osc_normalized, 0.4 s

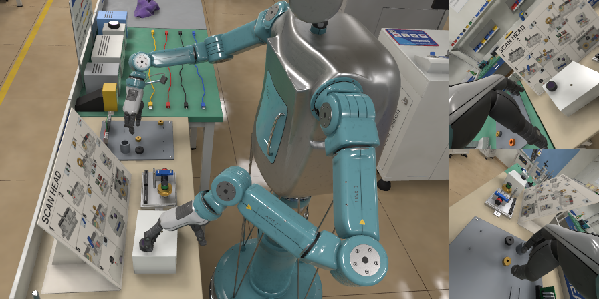R 503 -278 869, 0 0 -100, 40 92 0, 19, tips 15 23 124, 15 71 125, 6 43 74. L 414 317 987, 1 0 -100, -100 6 -1, 96, tips 15 12 123, 21 -106 124, 4 -107 125. Base. Camera 478 917 1775, -19 -74 -64, -98 17 9

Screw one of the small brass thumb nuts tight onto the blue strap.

[0.001, 0.003, -0.012, 0.000, 0.000, 0.000, 0.59, 0.000, 0.000, 0.000, 0.000, 0.000, 0.000, 0.000, 0.000, 0.000, 0.000, 0.000, 0.000, 0.000, 0.000, 0.000, -1.00, 0.000, 0.000, 0.000, 0.000, 0.000, 0.000, 0.000, 0.000, 0.000, 0.000, 0.000, 0.000]
